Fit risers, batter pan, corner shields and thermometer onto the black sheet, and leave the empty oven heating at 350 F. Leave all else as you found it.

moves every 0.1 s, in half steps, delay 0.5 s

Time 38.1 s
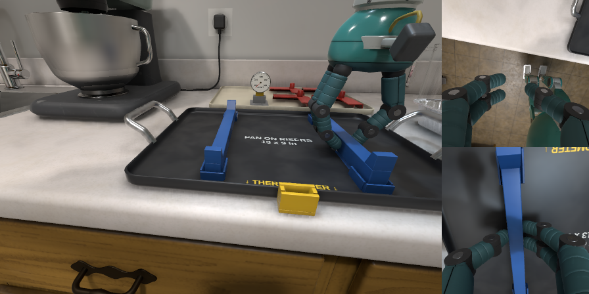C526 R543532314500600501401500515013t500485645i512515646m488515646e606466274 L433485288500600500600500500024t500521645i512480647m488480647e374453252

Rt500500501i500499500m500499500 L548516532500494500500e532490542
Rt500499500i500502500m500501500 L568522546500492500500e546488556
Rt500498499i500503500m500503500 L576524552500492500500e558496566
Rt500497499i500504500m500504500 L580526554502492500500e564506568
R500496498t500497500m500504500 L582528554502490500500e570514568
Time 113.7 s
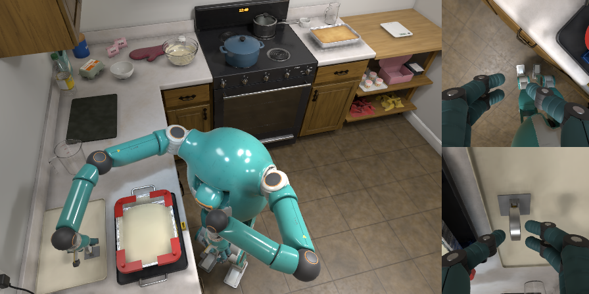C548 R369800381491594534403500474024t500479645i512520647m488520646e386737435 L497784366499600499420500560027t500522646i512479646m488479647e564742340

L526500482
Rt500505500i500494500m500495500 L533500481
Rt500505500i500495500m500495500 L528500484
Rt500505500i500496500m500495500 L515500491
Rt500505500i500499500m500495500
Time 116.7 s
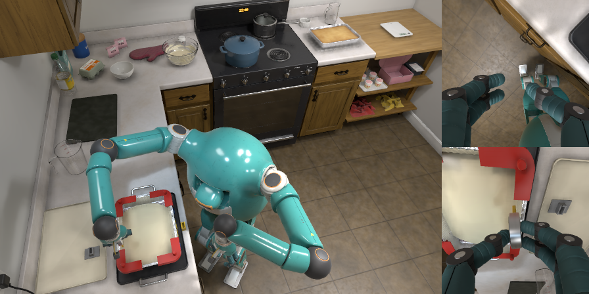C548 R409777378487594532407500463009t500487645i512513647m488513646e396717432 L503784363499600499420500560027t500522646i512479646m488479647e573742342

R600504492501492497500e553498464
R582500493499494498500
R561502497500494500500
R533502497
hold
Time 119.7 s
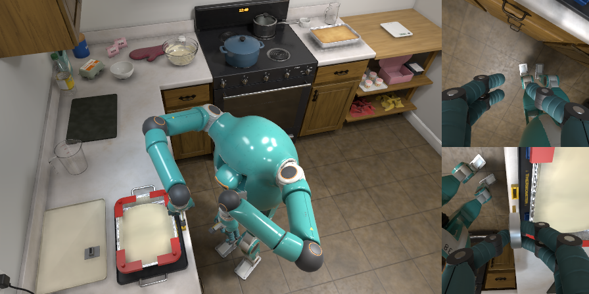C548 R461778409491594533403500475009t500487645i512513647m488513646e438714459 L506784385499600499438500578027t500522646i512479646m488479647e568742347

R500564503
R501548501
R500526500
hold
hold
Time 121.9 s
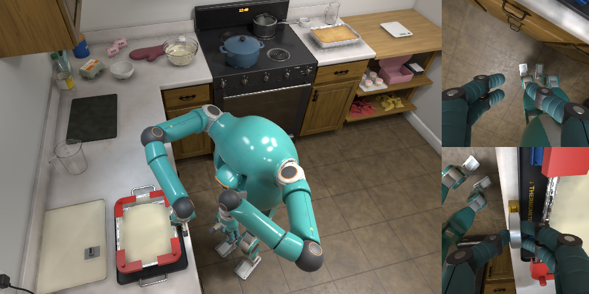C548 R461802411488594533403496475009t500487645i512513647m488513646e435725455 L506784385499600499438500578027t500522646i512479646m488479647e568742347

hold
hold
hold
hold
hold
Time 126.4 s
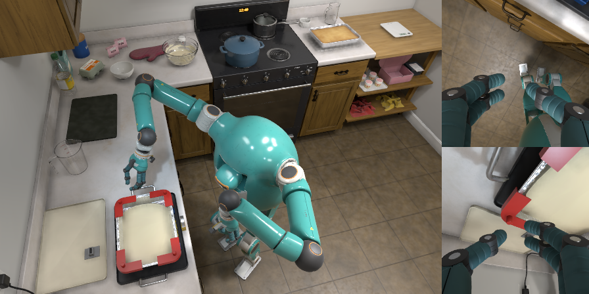C548 R406782442463585463575505434022t500480646i512519647m488519646e416722537 L506784385499600499438499578027t500522646i512479646m488479647e568742347

B464488452
B460487446
B457485441
B453484437
B450484433
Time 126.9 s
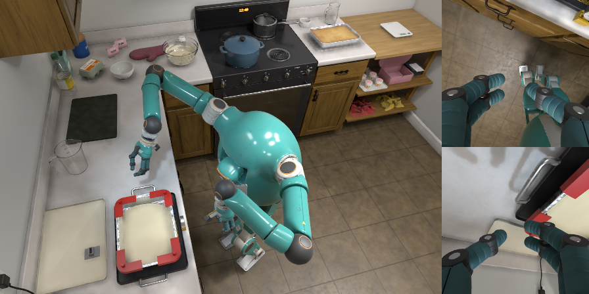C548 R408782464459585467569505427022t500480646i512519647m488519646e427722558 L502784398499600500446499584027t500522646i512479646m488479647e561742354

B447483429
B443482424
B441482421
B439481419
B439481418
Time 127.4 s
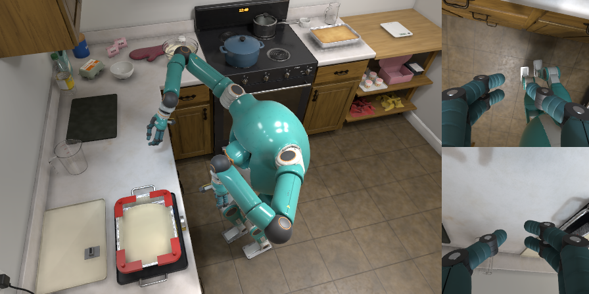C548 R419782511453585476552505415022t500480646i512519647m488519646e458722599 L498784427499600500464500593027t500522646i512479646m488479647e546742372

B437481416
B436481415
B436480414
B436480414
B437480416
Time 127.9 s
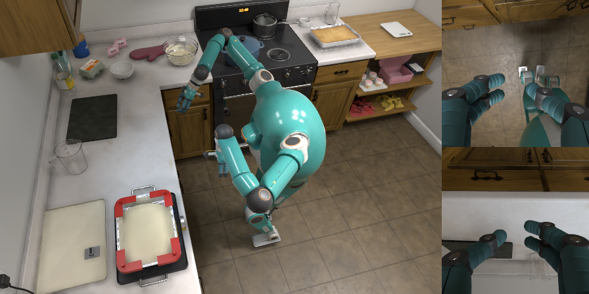C548 R451782570448585490526504404022t500480646i512519647m488519646e512722643 L503784467499600500492500600027t500522646i512479646m488479647e533742401

B437481417
B439481419
B441482421
B443482423
B446483427
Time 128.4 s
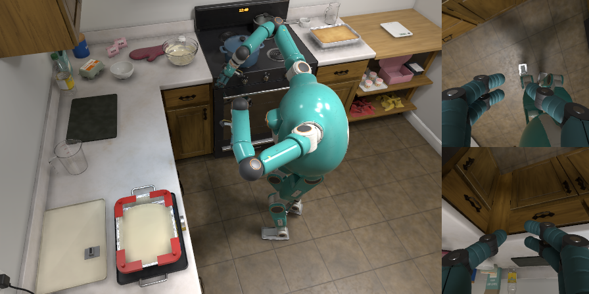C548 R504782622448585507494504400022t500480646i512519647m488519646e585722672 L521784508499600501524500597027t500522646i512479646m488479647e529742435

B449483431
B452484435
B455485439
B459486445
B463487450
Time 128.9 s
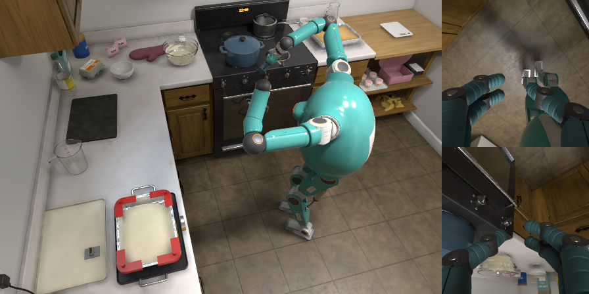C548 R567782653452585522465504407022t500480646i512519647m488519646e659722676 L549784539499600501552500586027t500522646i512479646m488479647e535742467

B468489456
B472490462
B477492469
B482493475
B486495481
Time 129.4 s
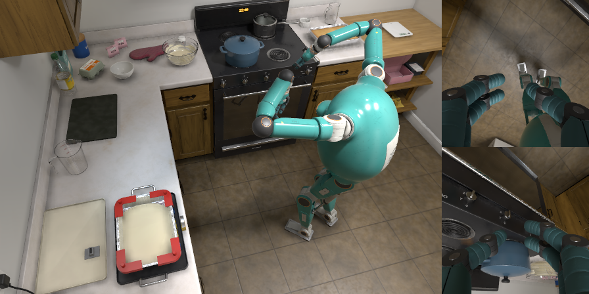C548 R622782664459585533444504418022t500480646i512519647m488519646e717722664 L577784557499600501571500571027t500522646i512479646m488479647e547742491

B491496488
hold
hold
hold
hold
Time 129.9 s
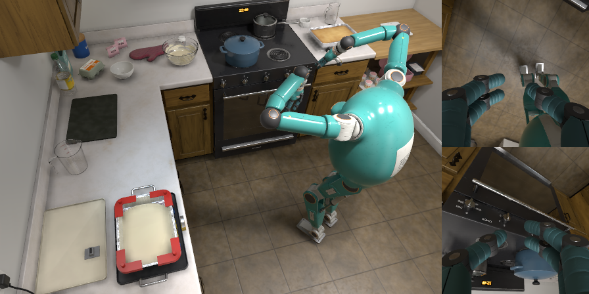C548 R653782663464585538433504426022t500480646i512519647m488519646e747722652 L595784564499600501579500561027t500522646i512479646m488479647e555742503

hold
hold
hold
hold
R502522513514498494500t500493500i500507500m500507500
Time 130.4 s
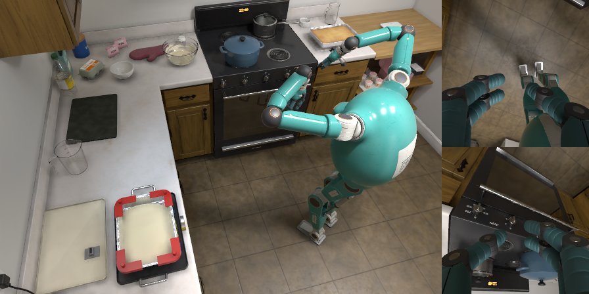C548 R658782663465585539431505427022t500480646i512519647m488519646e752722650 L597784565499600501581500559027t500522646i512479646m488479647e557742504

R503548527531496487500t500486500i500514500m500514500
R503568535544494481500t500487500
R503576541553492480500
R505582545557492479500
R504584547556492477500e422552529
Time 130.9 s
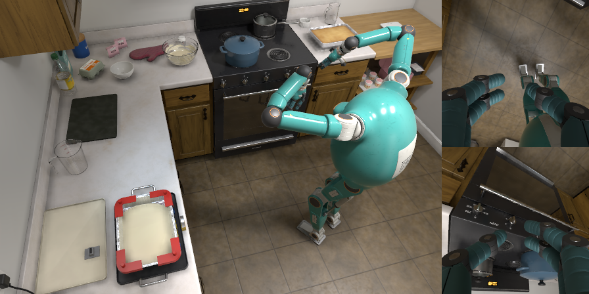C548 R658782664465585540431506427022t500480646i512519647m488519646e752722650 L597784565499600502581500559027t500522646i512479646m488479647e557742504

R504584547556492477500e418562525
R504584547557492479500e419574521
R507584546557492479500
R507584546556492477500
R507584546556492477500
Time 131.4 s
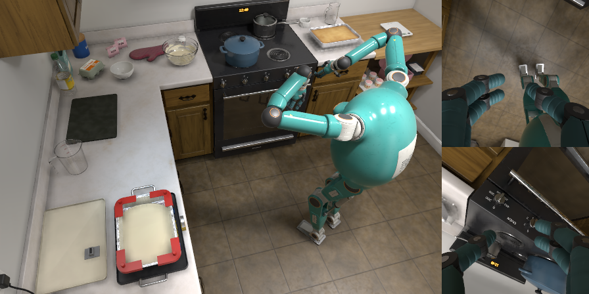C548 R660802675475565571441549435049t500466646i512533647m488533647e739730656 L597784565499600502581500559027t500522646i512479646m488479647e557742504

R505582545554492479500
R505568537546492482500e471598487
R504550528533494487500e494580486
R505526515518498492500e502544491
R503508506
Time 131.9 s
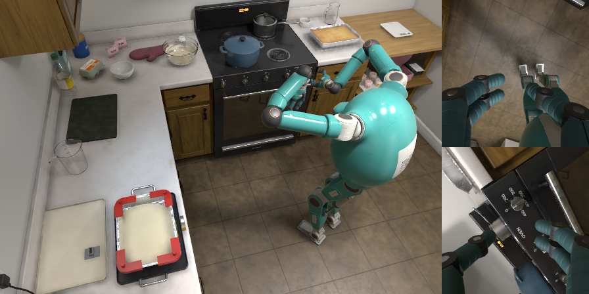C548 R661823688478527594460585466050t500466646i512533647m488533647e719750661 L597784565499600502581500559027t500522646i512479646m488479647e557742504

R500502500
hold
hold
hold
R493498526t500501500i500499500m500499500
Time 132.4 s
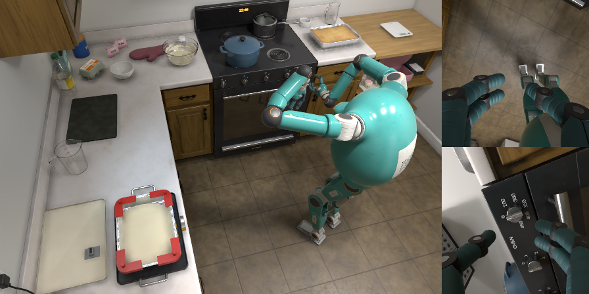C548 R662836696475499597472596494050t500466646i512533647m488533647e711772658 L597784565499600502581500559027t500522646i512479646m488479647e557742504

R486496552
R481494572
R480496579
R482498567499500501500
R487498550
R489500536
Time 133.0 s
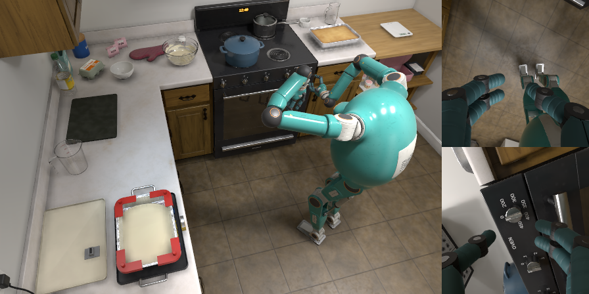C548 R661836698475500597472596493050t500466646i512533647m488533647e711772658 L597784565499600502581500559027t500522646i512479646m488479647e557742504

R493500529e490496499
R497502516
hold
R500498500
R500498500
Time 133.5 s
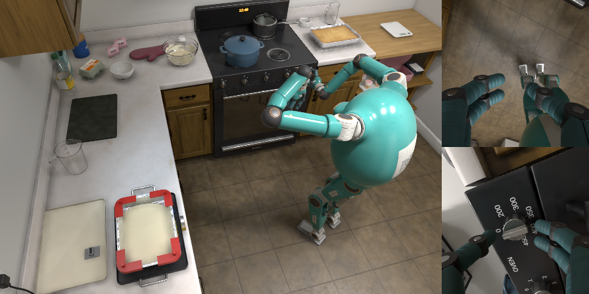C548 R657835715475500597471596493048t500467646i512532647m488532647e711772658 L597784565499600502581500559027t500522646i512479646m488479647e557742504

Rt500505500i500495500m500496500
Rt500506500i500494500m500495500
Rt500506500i500494500m500495500
Rt500506500i500494500m500495500
Rt500506500i500494500m500495500
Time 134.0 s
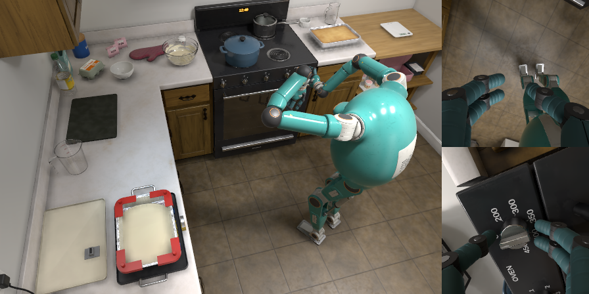C548 R656835719475500597471596493048t500467646i512532647m488532647e709772658 L597784565499600502581500559027t500522646i512479646m488479647e557742504

Rt500506500i500494500m500495500
Rt500500499i500494499m500495500
Ri500499499m500495500
Rt500509497i500494498m500496499
Rt500523492i500486495m500488496
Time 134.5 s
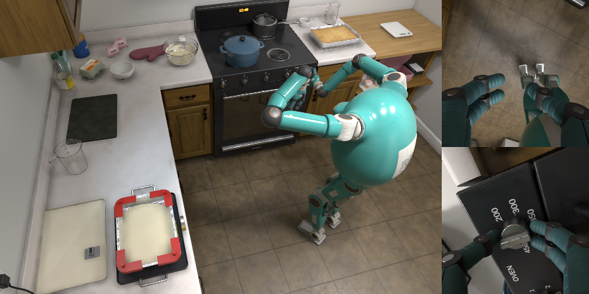C548 R656835719475500597471596493036t500474646i512526647m488527647e709772658 L597784565499600502581500559027t500522646i512479646m488479647e557742504

Rt500534485i500477491m500479491
Rt500535482i500474489m500476489
R500502500497500503500
R500502500493500526500t500533483m500476490
R500502500487498550500
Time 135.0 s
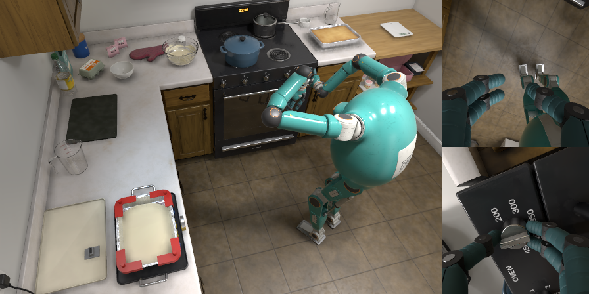C548 R656835719475500597471596493029t500475645i512521646m488522647e709772658 L597784565499600501581500559027t500522646i512479646m488479647e557742504

R500502500480498576500
R500502500475500596500e531524498
R500502500473500605500
R500502500473498605500e530526497
R500502500473498605500
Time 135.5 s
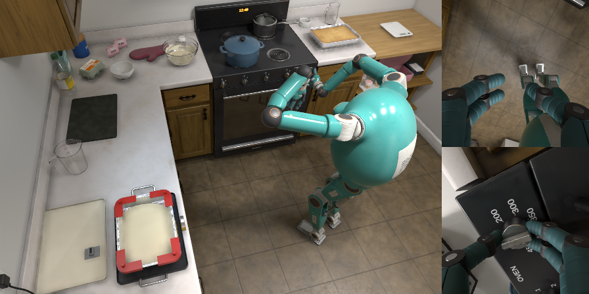C548 R656835719475500597460591490026t500478645i512521646m488521646e710772658 L597784565499600502581500559027t500522646i512479646m488479647e557742504

R500502500474500603500
R500500500474500603500e524526492
R500500500474498603500
R500500500474498603500
R500500500473500605500e522526490
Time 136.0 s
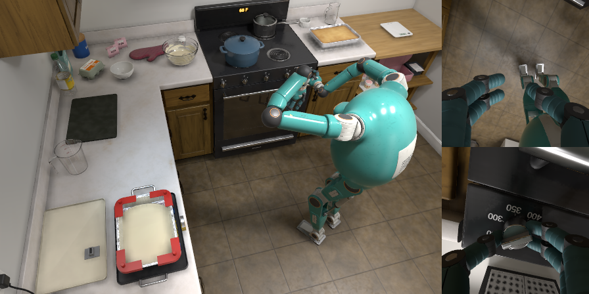C548 R656835719475500597406523475026t500478645i512521646m488521646e718778657 L597784565500600502581499559027t500522646i512479646m488479647e557742504

R501500501473500605500
R501498501475500602500e518524489
R503498500479500586500
R503498500483500566500
R503498500492500539500
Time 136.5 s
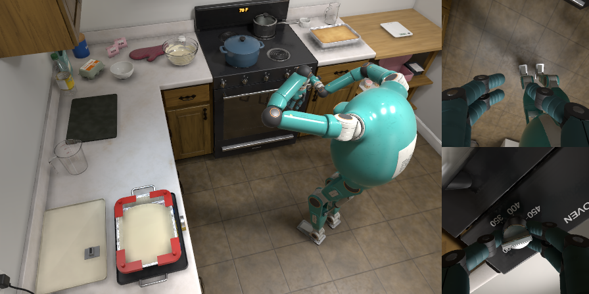C548 R656836719475501597429432482026t500478645i512521646m488521646e725785655 L597784565499600502581500559027t500522646i512479646m488479647e557742504

hold
hold
hold
R504498501t500518494i500486496m500487496
Rt500499500i500499500m500499500
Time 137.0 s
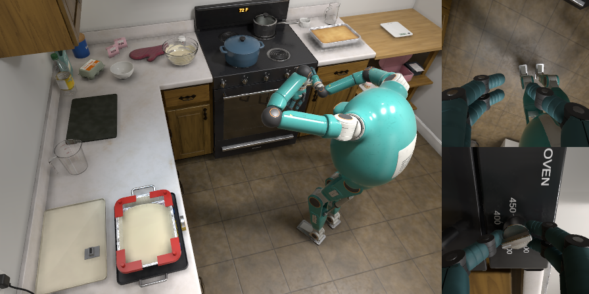C548 R655836719475501597497400500026t500478645i512521646m488521646e730791652 L597784565499600502581500559027t500522646i512479646m488479647e557742504

Rt500499500i500501500m500501500
Rt500498500i500503500m500503500
Rt500498500i500504500m500504500
Rt500494500i500507500m500507500
Rt500494500
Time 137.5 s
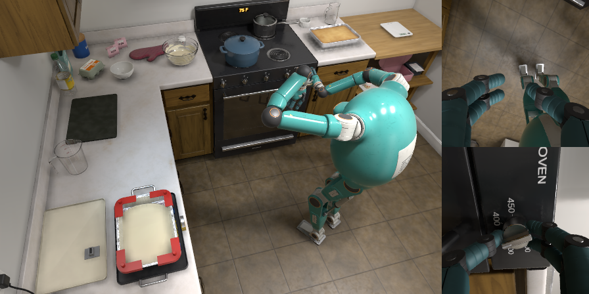C548 R655836719474500597500400500027t500478645i512521647m488521646e730792652 L597784565499600502581500559027t500522646i512479646m488479647e557742504

Rt500496500m500504500
Rm500502500
hold
R502500483
R510500453e516498501
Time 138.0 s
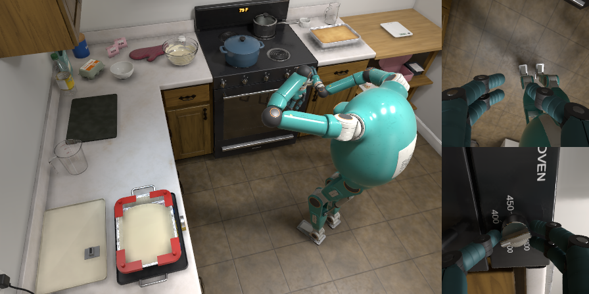C548 R656835719475500597500400500039t500471646i512527647m488527646e730792652 L597784565499600502581500559027t500522646i512479646m488479647e557742504

R520500424e525500499
R525500404e532506494
R525500404e528512490
R520500421e518512492
R514500448
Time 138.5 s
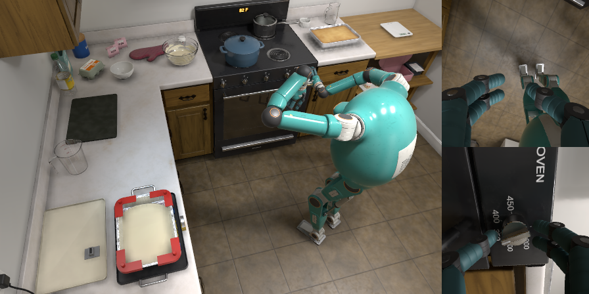C548 R656835717475500597500400500044t500469646i512530647m488529646e731792652 L597784565499600501581500559027t500522646i512479646m488479647e557742504

R507502477
hold
hold
hold
hold
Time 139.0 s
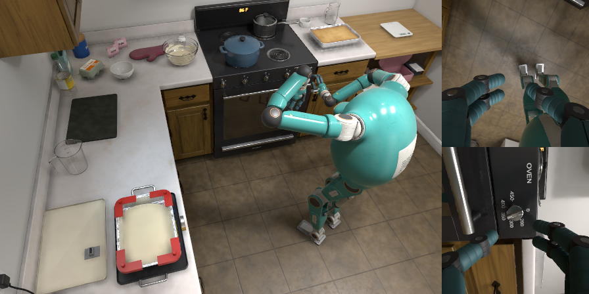C548 R662835694475501597500400500044t500469646i512530647m488529646e738793651 L597784565500600502581500559027t500522646i512479646m488479647e557742504

hold
hold
hold
hold
hold
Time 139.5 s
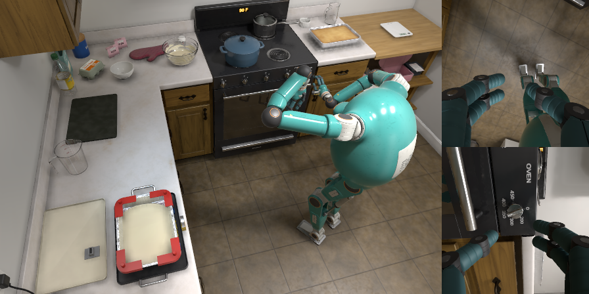C548 R663835693475500597500400500044t500469646i512530647m488529646e738794650 L597784565499600502581500559027t500522646i512479646m488479647e557742504

hold
hold
hold
hold
hold
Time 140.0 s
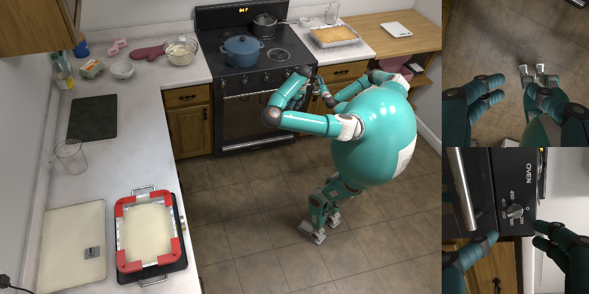C548 R663835693475500597500400500044t500469646i512530647m488529646e738794650 L597784565499600502581500559027t500522646i512479646m488479647e557742504

hold
hold
hold
hold
hold
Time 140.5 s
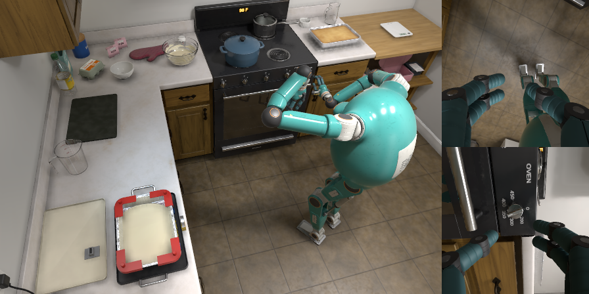C548 R663835693475500597500400500044t500469646i512530647m488529646e738794650 L597784565499600502581500559027t500522646i512479646m488479647e557742504

hold
hold
hold
hold
hold
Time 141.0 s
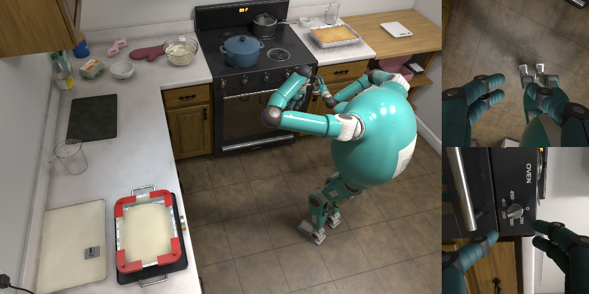C548 R663835693475500597500400500044t500469646i512530647m488529646e738794650 L597784565499600502581500559027t500522646i512479646m488479647e557742504

done
